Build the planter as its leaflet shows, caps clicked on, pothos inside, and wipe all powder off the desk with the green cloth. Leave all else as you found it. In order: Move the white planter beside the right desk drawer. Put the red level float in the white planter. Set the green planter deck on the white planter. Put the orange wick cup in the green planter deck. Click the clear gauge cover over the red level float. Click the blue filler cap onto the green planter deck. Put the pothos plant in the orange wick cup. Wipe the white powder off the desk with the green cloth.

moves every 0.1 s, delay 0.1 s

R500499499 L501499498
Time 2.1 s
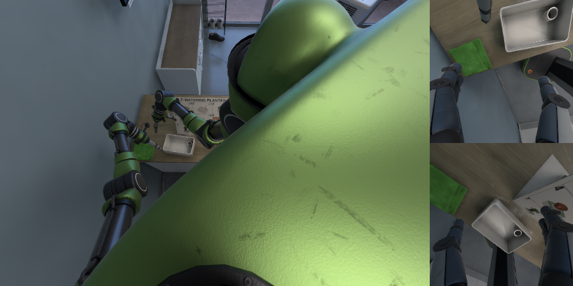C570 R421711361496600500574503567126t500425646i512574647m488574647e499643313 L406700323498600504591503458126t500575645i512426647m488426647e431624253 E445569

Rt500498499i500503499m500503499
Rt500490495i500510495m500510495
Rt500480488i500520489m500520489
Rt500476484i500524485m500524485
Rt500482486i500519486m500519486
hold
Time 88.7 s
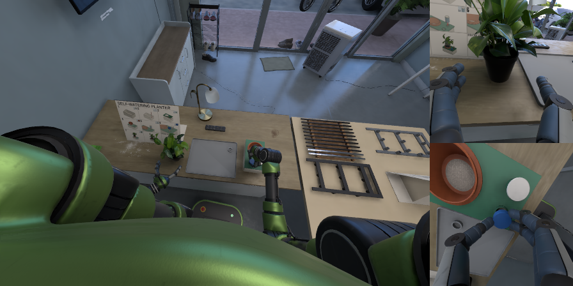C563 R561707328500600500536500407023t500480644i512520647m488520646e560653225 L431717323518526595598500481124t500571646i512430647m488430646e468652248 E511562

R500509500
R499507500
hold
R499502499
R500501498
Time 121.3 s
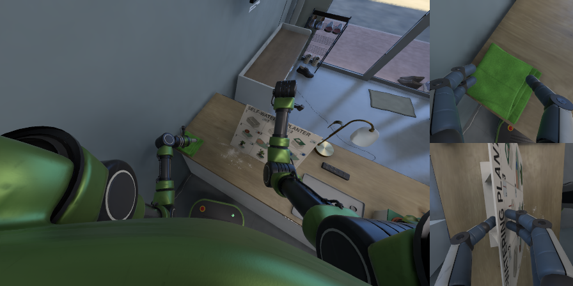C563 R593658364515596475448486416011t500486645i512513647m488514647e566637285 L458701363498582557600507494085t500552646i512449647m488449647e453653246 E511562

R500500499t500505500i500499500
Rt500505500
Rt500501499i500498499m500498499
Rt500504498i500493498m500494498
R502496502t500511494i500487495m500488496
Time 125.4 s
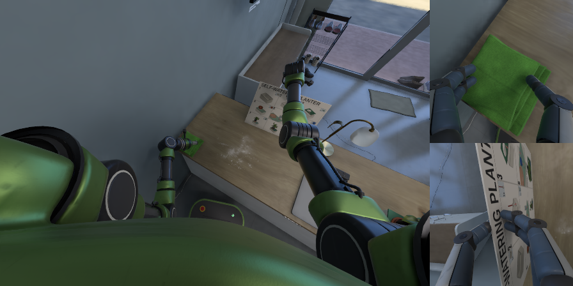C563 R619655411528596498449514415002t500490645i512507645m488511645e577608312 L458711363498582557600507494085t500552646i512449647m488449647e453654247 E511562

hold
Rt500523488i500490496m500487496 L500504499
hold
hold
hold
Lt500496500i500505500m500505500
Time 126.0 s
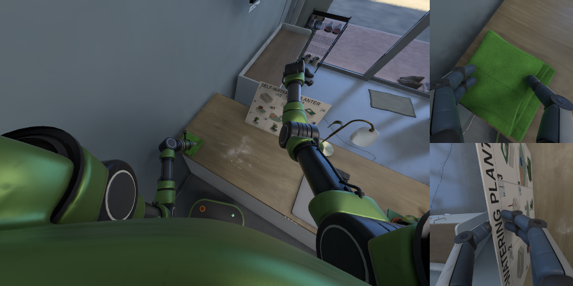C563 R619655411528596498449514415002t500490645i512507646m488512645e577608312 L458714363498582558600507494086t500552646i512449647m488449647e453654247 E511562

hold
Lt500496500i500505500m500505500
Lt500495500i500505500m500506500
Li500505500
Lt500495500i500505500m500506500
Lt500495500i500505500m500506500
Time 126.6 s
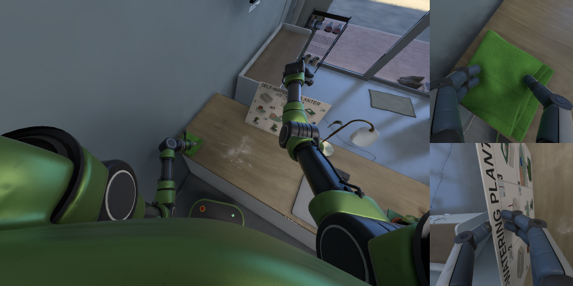C563 R619655411528596498449514415002t500490645i512507646m488512645e577608312 L458714363498582558600507494074t500547646i512457647m488454646e453654247 E511562

Lt500495500i500505500
Lt500495500i500505500m500506500
Rt500523487m500487496 Lt500495500i500505500
Lt500495500i500505500m500505500
Lt500495500i500505500m500505500
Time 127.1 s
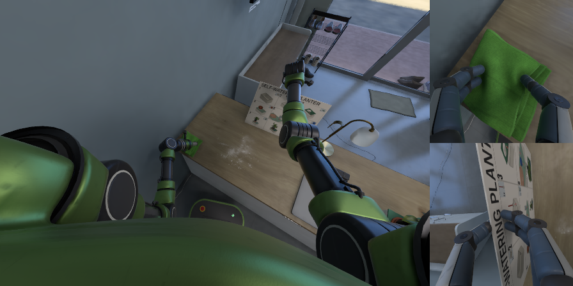C563 R619655411528596498449514415002t500490645i512507646m488512645e577608312 L458714363498582558600507494063t500541645i512464647m488458646e453654247 E511562

Lt500495500i500505500m500505500
Lt500495500i500505500m500505500
Lt500495500i500505500m500505500
Lt500495500i500505500m500505500
Lt500495500i500505500m500505500
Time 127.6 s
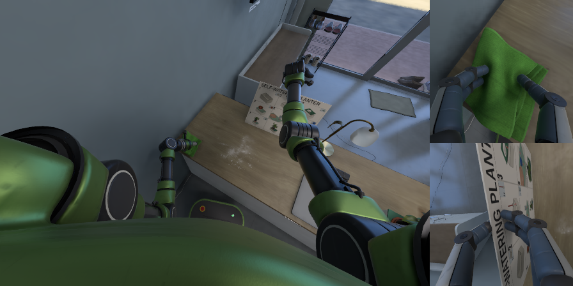C563 R619655411528596498449514415002t500490645i512507646m488512645e577608312 L458714363498582558600507494052t500535646i512471647m488462646e453654247 E511562

Lt500495500i500505500
Lt500495500i500505500m500505500
Lt500495500i500505500m500500501
Lt500495500i500505500
Lt500494500i500505500m500499500
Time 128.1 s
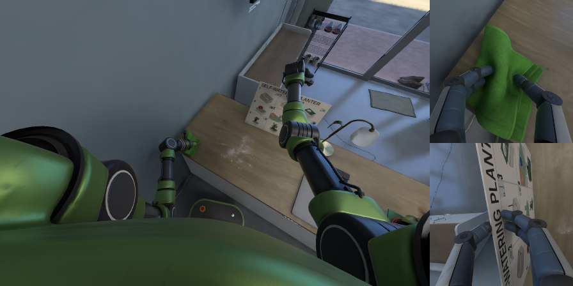C563 R619655411528596498449514415002t500490645i512507646m488512645e577608312 L458714363497582558600507494041t500529646i512478647m488464647e453654247 E511562

Rt500524486i500490496m500488497 Lt500494500i500506500
Lt500494500i500506500
Lt500494500i500506500
Lt500494499i500506499
Lt500494499i500507499
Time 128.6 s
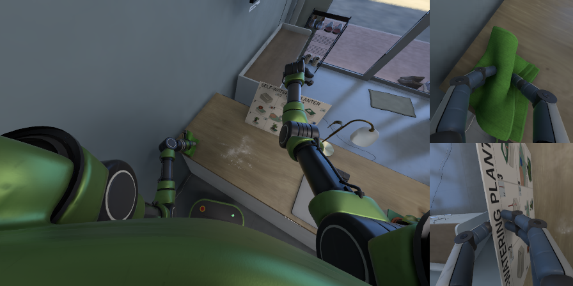C563 R619655411528596498449514415002t500491645i512507646m488512646e577608312 L458714363497582558600507494030t500521646i512484647m488464646e453654247 E511562

Lt500494499i500507499
Lt500495500
Lt500495500i500507499
Lt500495500i500503499
Lt500494500
Lt500495498i500507497m500503500
Lt500487494i500515494m500511499
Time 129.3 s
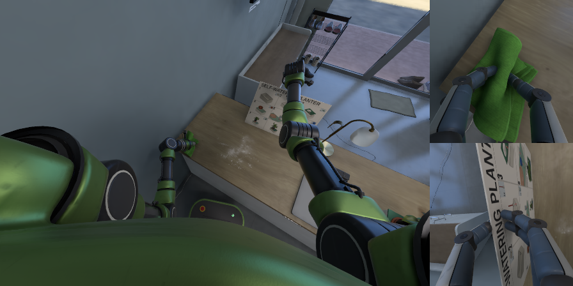C563 R619655411528596498448514415002t500491645i512507646m488512646e577608312 L458714363497582558600507494022t500514646i512485648m488464646e453654247 E511562

Lt500479489i500522491m500518497
Lt500478488i500524490m500518496
hold
Lt500480490i500525490m500509498
L501495499
L501486499
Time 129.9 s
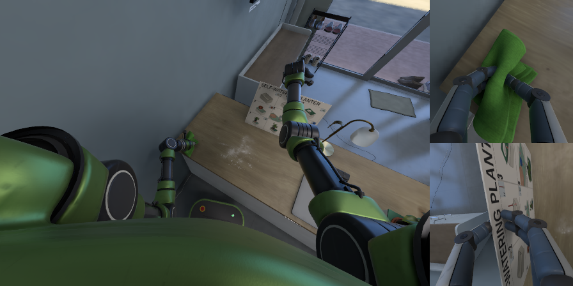C563 R619655411528596498448514415002t500491645i512507646m488512646e577608312 L458714363497582558600507494010t500509644i512486648m488478644e453654247 E511562

L501477499t500479489i500526489
Rt500524485i500491497 L500470499m500507498
L500470499
L500474499
L500482499
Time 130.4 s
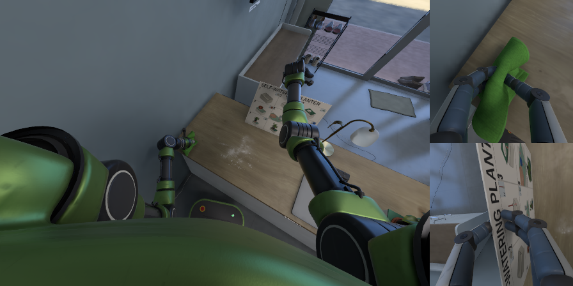C563 R619655411528596498448514415002t500491645i512507646m488512646e577608312 L459706363498582557600507494009t500509644i512487648m488479644e453653246 E511562

hold
hold
hold
hold
hold
L510499503500502499500
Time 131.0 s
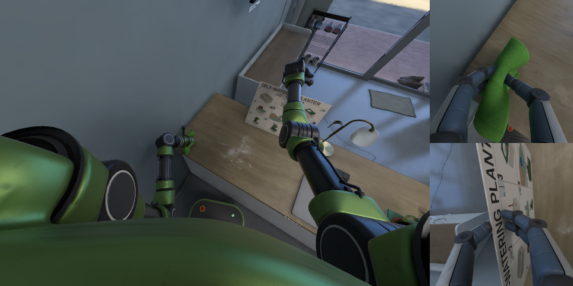C563 R619655411528596498448514415002t500491645i512507646m488512646e577608312 L459701363497582557600507494009t500509644i512487648m488479644e453653246 E511562

L521500507500503499500
L538502513499506498500
L550503518499508498500
L560503521498509497500
L565504523498510497500
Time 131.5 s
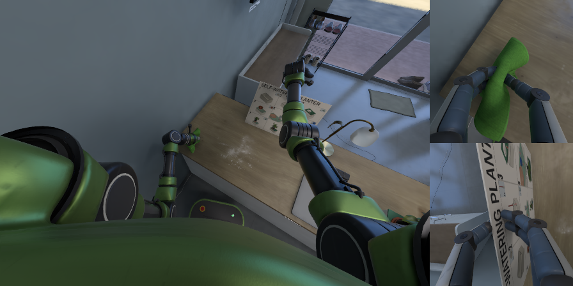C563 R619655411528596498448514415002t500491645i512507646m488512646e577608312 L470702368502582557599505488009t500509644i512487648m488479644e452654250 E511562

L567504524498510498500
L567504525499510499500
L566503526499510499500
L566502526500510499500
L566501526500510500500
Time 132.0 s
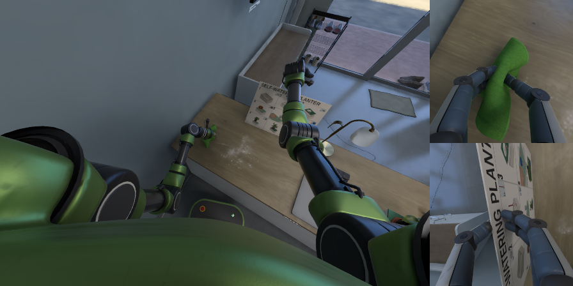C563 R619655411528596498448514415002t500491645i512507646m488512646e577608312 L496704378510583554597503476009t500509644i512487648m488480644e454653265 E511562

Rt500525484i500491497 L567499525500509500500
L567498524500509501500
L568496522500509501500
L568494519500510501500
L568494517500510501500
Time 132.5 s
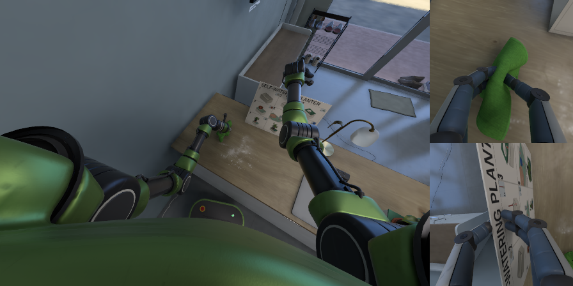C563 R619655411528596498448514415002t500491645i512508646m488513646e577608312 L522704388516584552593505465009t500509644i512486648m488480644e463648283 E511562

L565497513501509502500
L559502509501508502500
L542510505
R499502498 L524517502
L509521500
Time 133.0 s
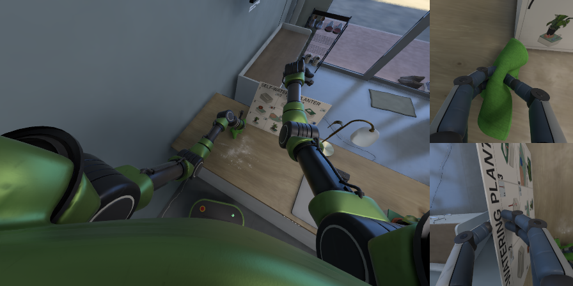C563 R619655411528596498448514415002t500491645i512508646m488513646e576608311 L545705392519584551589507455009t500509644i512486648m488480644e476639297 E511562

L502521499
L500517499
L499514498
L499509498
hold
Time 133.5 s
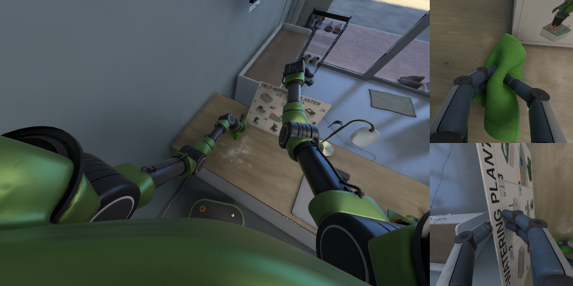C563 R619655411528596498448514415003t500491645i512509646m488514647e576608312 L547712393519584551589507455009t500509644i512486648m488480644e479636301 E511562

hold
hold
L508503492
L520503486
L535503476
L547502468
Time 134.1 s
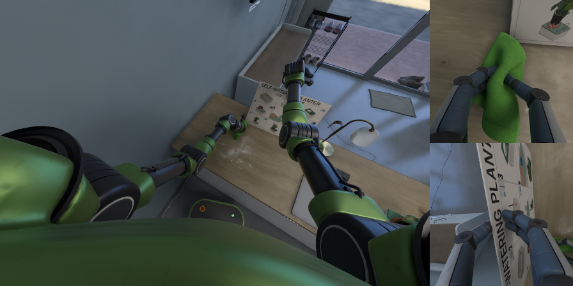C563 R619655411529596498448514416003t500491645i512508646m488514647e576608312 L549713392519583552589507455009t500509644i512486648m488479644e480636301 E511562

L555502463
L559502461
L559502460
L555502460
L532502460499501499500
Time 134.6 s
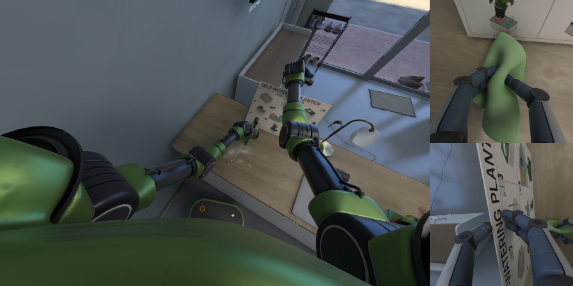C563 R619655411528596498448514416003t500491645i512509646m488514647e576608312 L569713380519583552589508455009t500509644i512486648m488479644e490634297 E511562

Rm500485495 L504502464
L473503482
L453502504
L442502523
L440501532
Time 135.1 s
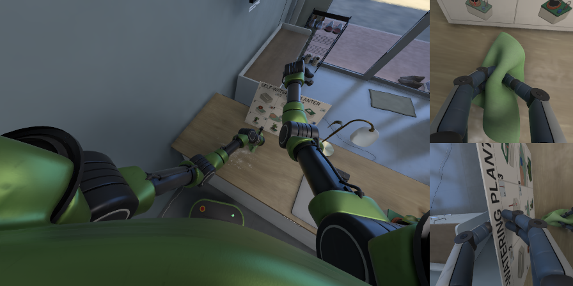C563 R619655411528596498448514415003t500492645i512509646m488514647e576608312 L571713370520584551589507454008t500509644i512486649m488480643e487639290 E511562

L439501535500501500500
L441501532500503500500
L451500514500508500500
L466500491500512500500
L495500472500512500500
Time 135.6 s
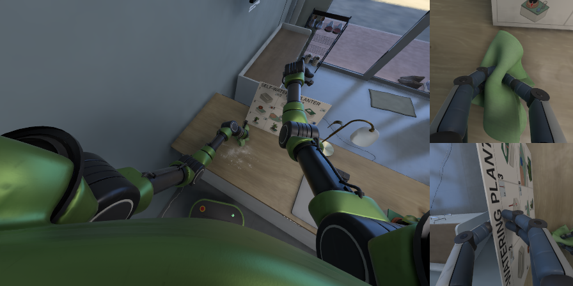C563 R619655411528596498448514415003t500492645i512509646m488514647e576608312 L551714381521584551588506453008t500509644i512486649m488480644e476642291 E511562

L522500462500509501500
L544500460
L554500460
L558500462
L558500462
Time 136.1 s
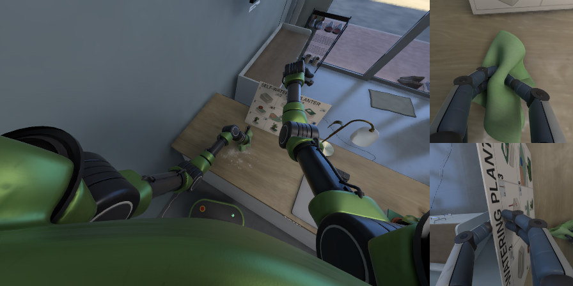C563 R619655411529596498448514415003t500492645i512509647m488514647e576608312 L556714369526584548582507443009t500509644i512486649m488480644e476645286 E511562

L557500459
L554500456
L551500452
L547500451
L540499454
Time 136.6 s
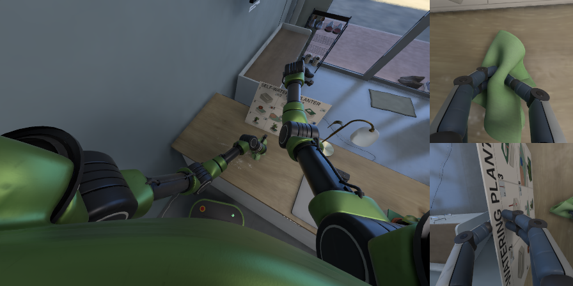C563 R619655411528596498448514415003t500492645i512509647m488514647e576608312 L578714353526584548582508443009t500509644i512486649m488480644e486642283 E511562

L527500462
L500500483
L473500506
L452500525
L442500534
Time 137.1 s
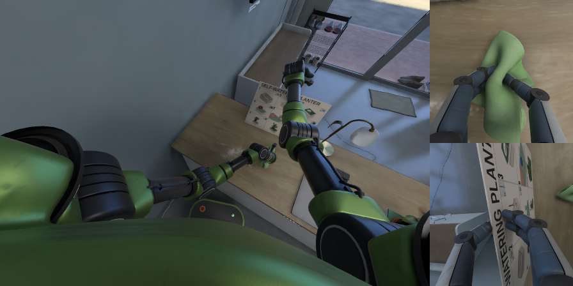C563 R619655411528596498448514415003t500492645i512509647m488514647e576608312 L586714342526584548582507443008t500509644i512486649m488480644e488643278 E511562

L439500537
L438500538
L438500538
L438500538
L438500537
